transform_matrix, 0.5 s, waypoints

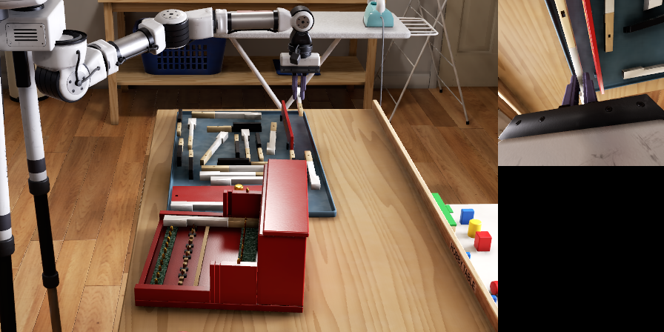R 863 282 99, 0 -1 -100, -100 4 0, 10. Base. Camera 604 -1904 843, 5 91 -40, 100 -5 1
matrix: -0.042 -0.999 0.004 0.863 -0.999 0.042 -0.006 0.282 0.006 -0.004 -1.000 0.099; gripper: 0.010
base: 0.000 0.000 0.000

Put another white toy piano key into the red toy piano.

matrix: -0.041 -0.999 0.005 0.862 -0.999 0.041 -0.005 0.281 0.005 -0.005 -1.000 0.100; gripper: 0.006
base: -0.041 -0.052 -0.002
